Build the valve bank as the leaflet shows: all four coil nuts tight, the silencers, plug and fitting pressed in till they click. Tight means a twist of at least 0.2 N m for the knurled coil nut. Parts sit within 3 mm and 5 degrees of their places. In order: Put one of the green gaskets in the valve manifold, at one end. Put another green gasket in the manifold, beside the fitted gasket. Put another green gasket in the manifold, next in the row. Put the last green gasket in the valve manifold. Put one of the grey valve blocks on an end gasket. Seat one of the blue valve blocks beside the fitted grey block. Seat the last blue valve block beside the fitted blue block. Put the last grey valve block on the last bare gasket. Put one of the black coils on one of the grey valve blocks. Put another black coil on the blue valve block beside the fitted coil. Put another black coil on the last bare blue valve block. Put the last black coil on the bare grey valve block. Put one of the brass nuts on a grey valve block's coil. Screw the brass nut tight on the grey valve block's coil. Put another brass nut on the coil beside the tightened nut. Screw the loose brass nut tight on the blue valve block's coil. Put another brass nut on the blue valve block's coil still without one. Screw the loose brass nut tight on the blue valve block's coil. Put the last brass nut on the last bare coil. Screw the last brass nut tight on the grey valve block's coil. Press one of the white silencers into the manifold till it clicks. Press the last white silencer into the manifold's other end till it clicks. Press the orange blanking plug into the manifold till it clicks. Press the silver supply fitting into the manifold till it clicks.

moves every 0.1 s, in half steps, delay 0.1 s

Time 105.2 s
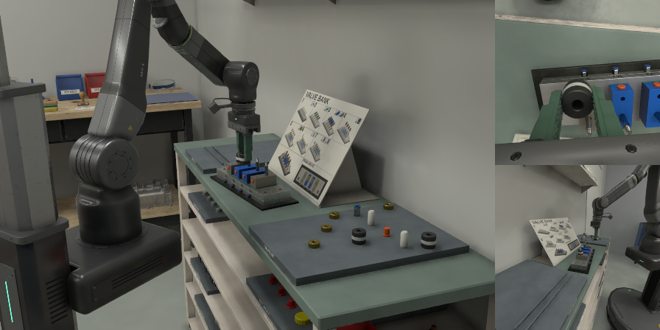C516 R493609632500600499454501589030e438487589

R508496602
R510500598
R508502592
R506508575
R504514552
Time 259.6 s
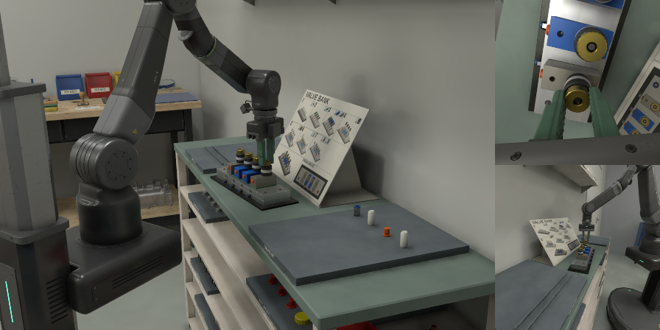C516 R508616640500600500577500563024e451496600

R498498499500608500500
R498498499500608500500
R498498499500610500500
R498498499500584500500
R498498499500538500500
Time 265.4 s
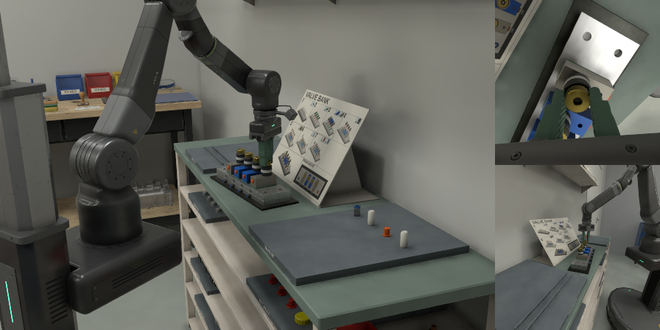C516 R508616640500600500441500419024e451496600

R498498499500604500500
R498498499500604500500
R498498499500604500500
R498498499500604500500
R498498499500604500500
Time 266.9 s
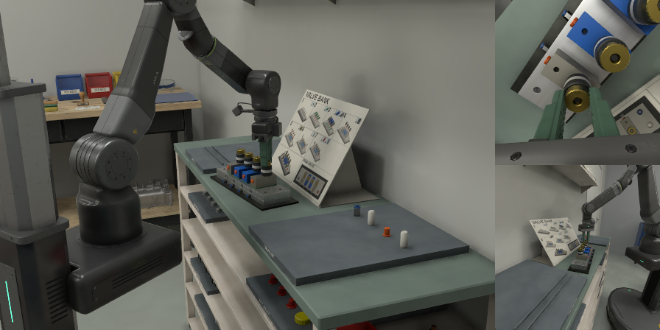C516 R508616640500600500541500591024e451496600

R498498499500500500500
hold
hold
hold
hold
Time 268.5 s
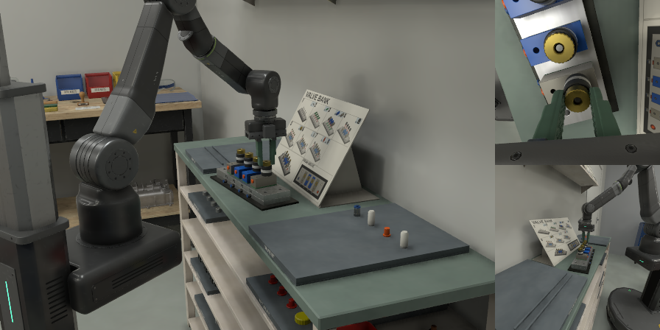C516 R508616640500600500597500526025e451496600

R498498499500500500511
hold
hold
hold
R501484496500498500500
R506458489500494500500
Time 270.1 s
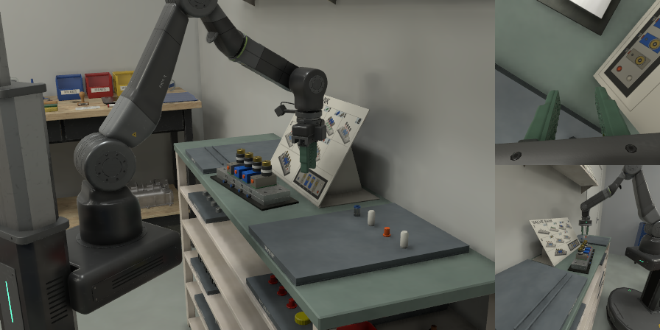C516 R537613606500600501546500589036e465498587

R562514424498446499500
R563514425500446500500
R563514425501446498500
R561514425500446497500
R559514427498446499500
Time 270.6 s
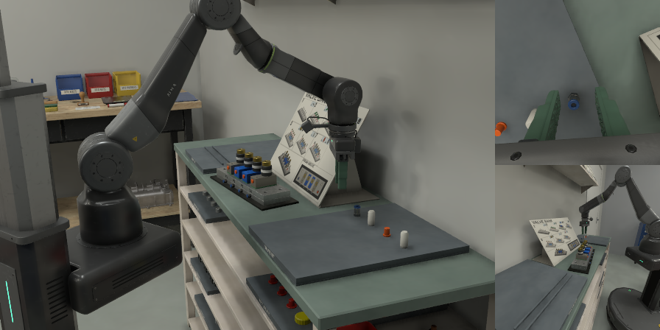C516 R556617585500600501495499600036e478505579

R560516430498448499500
R552518439498456499500
R537522455500466500500
R521518471501480498500
R507508488500492497500
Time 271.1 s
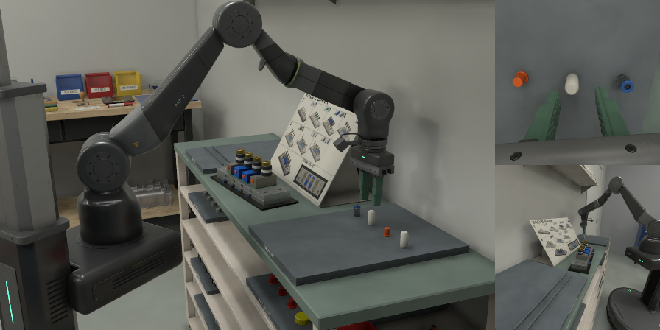C516 R570623569499600501456499590036e490514572

hold
hold
hold
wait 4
R494518501500500500493
R493538499
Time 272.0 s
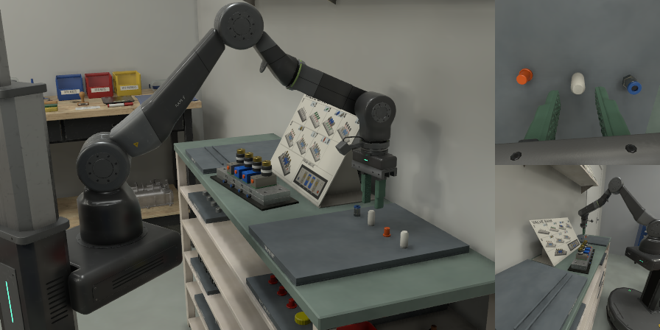C516 R570624569501600500454500589036e491515571

R496544499499500502500
R497538500
R497522500
hold
hold
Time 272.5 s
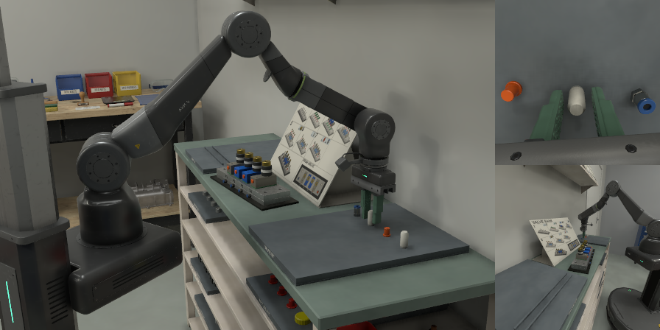C516 R570634569500600500454500589029e495519572

hold
hold
hold
R497498500500500500471
hold
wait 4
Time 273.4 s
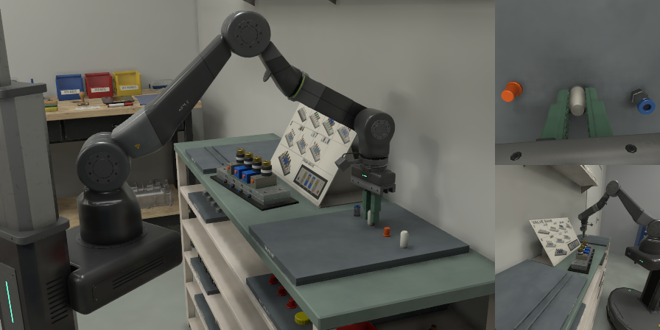C516 R570633569499600500454500589016e495519572

R498484499
R497460500
R483440512
R461432533
R443436551
R430448561
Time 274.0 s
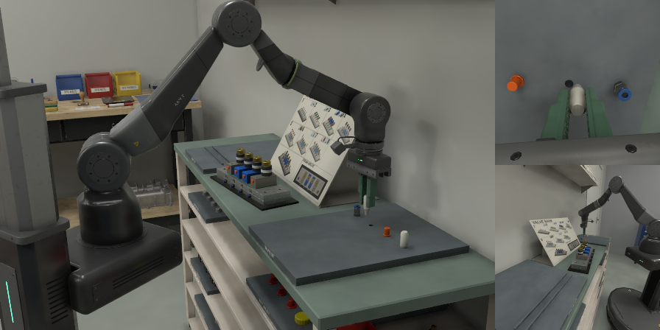C516 R566622572500600500454500589015e488512573

R426456566
R423458569
R422460571
R425464573
R427470577
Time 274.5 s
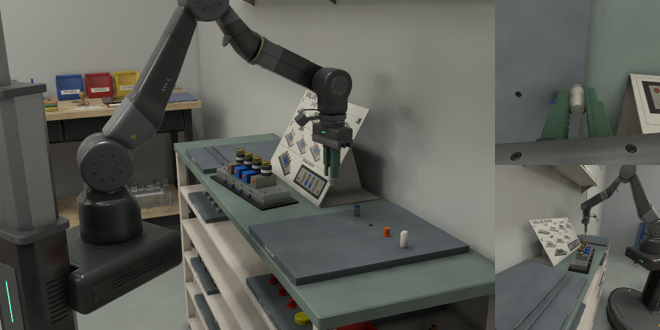C516 R546610591500600499454501589015e470499580

R430474583
R433480585
R435486589
R440490593
R444494594
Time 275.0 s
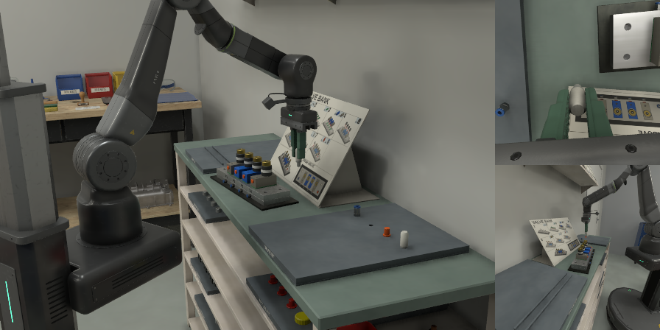C516 R527604614500600499454501589015e456493587

R446498595
R446500595
R446500595
R446498595
R446498595
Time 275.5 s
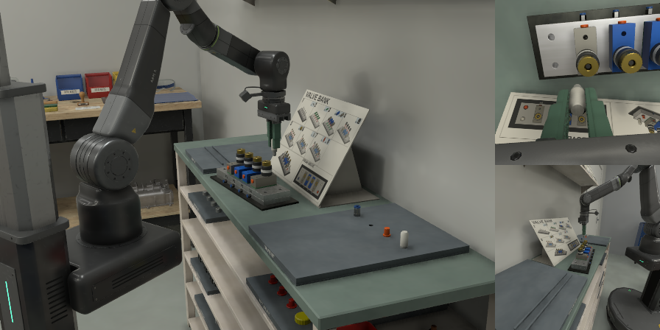C516 R512603641500600499454501589015e449494597

R446498595
R446498595
R447498594
R447500594
R448502592
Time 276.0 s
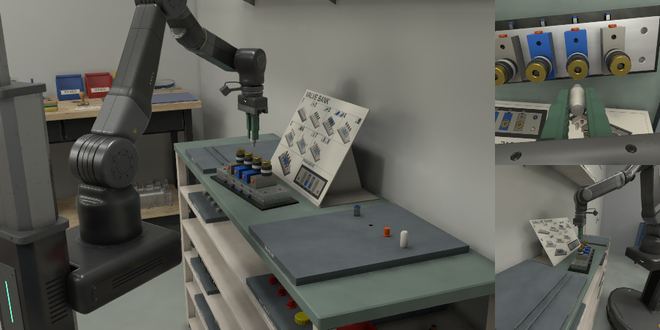C516 R498603668500600499454501589015e443498609

R453514583
R460532571
R474550548
R488566521
R496568505
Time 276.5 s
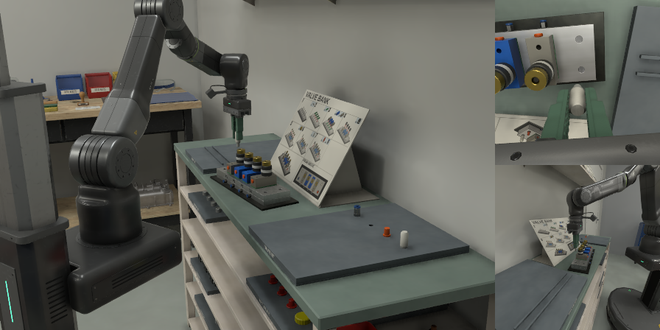C516 R486610689500600499454501589015e440506623

R498564499
R500546497
R500518497
hold
hold
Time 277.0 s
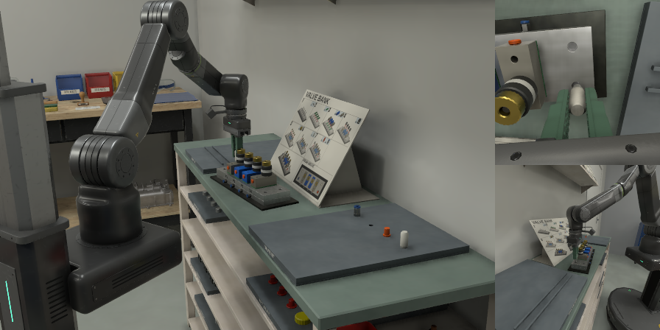C516 R486624690499600499454500589015e442512629

R500498497
hold
R501500496
hold
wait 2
R501502498
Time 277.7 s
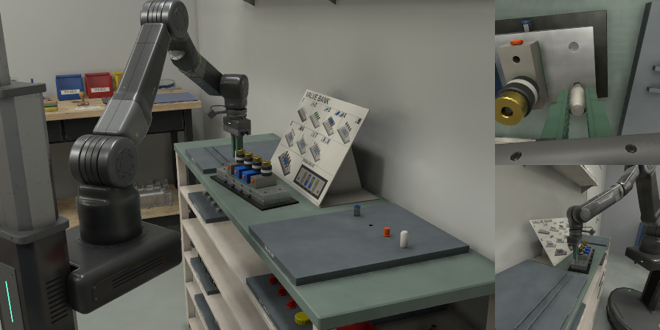C516 R486624690499600500454500589015e442512628

R501504498
R500510497
R500512497
R500508497
hold
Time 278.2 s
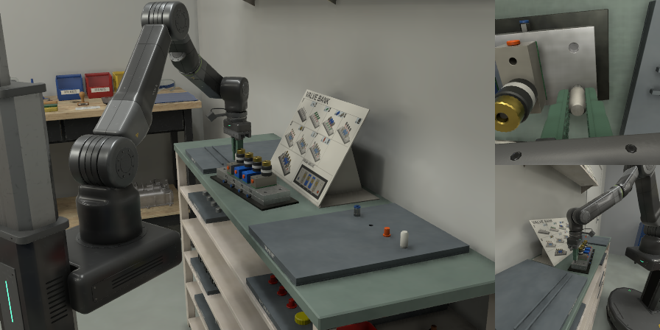C516 R486627690499600500454500589015e443513629

hold
hold
R500506497
R500516497
R500518497
R501516498
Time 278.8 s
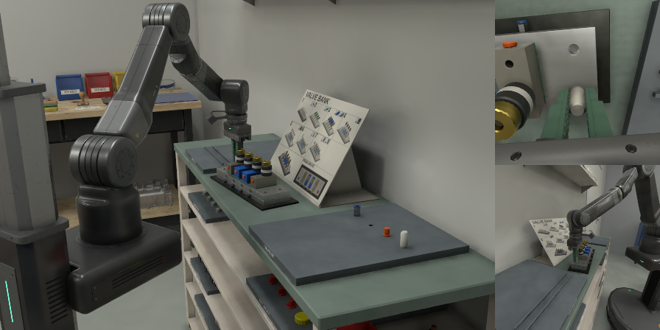C516 R486629690499600500454500589015e443514630

R500518497
hold
R500514497
R500508497
R500502497
R500496497
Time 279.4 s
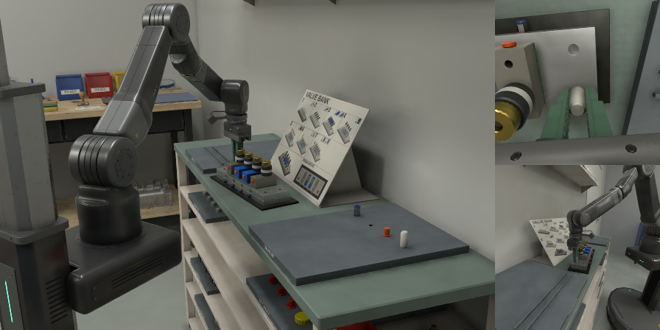C516 R486629690499600500454500589015e443514630

hold
hold
R500494497500500500514
hold
hold
hold
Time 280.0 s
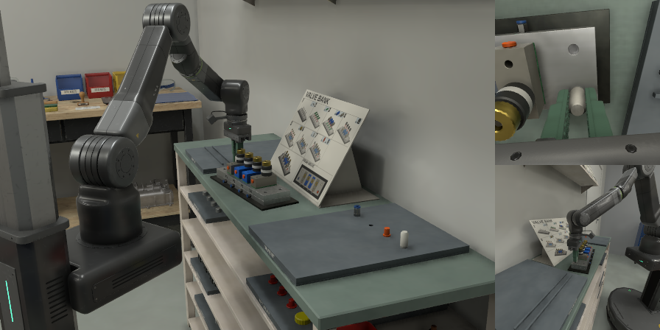C516 R486629690499600500454500589015e443514630

hold
hold
R501484498
R500452497
R500424497
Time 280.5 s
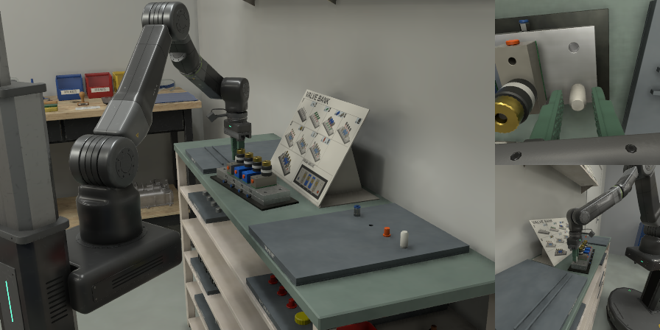C516 R486626690499600500454500589029e443513629

R500408497
R509414482
R528432453
R542458429
R549486414
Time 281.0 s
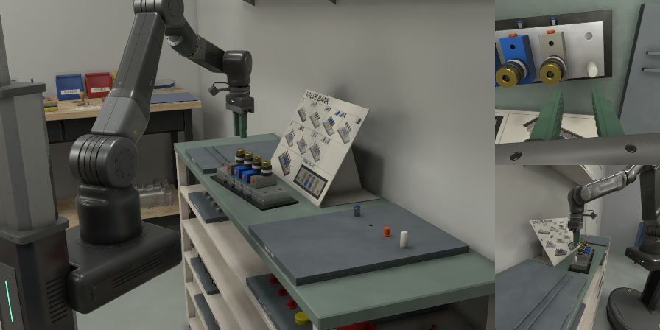C516 R490605683499600500454500589029e441503619

R553502409
R556508409
R556510406
R554510408
R554510408
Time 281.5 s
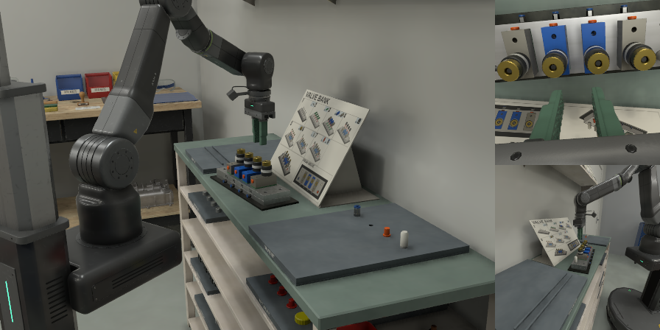C516 R506606658499600500454499589029e447498607

R554510408
R554508408
R554508408
R554510408
R553510409
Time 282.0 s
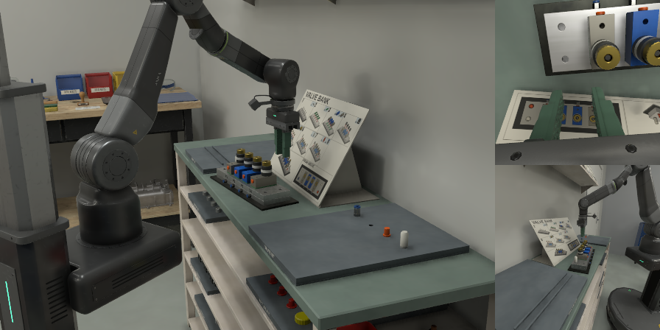C516 R521609633499600500454499589029e455496597

R553510409
R553510409500500497500
R554510408
R553508406
R553508409
